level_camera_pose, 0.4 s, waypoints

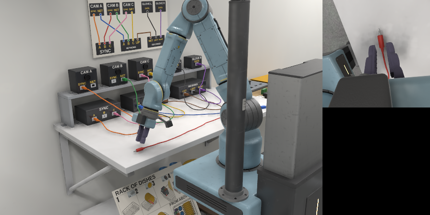R -91 495 1160, -32 91 -27, -61 1 79, 18. Base. Camera 1401, -1 30 95, 100 4 0
R477624540468591473439501579018 B500500500

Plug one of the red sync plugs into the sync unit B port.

R476632540467591474439501579018
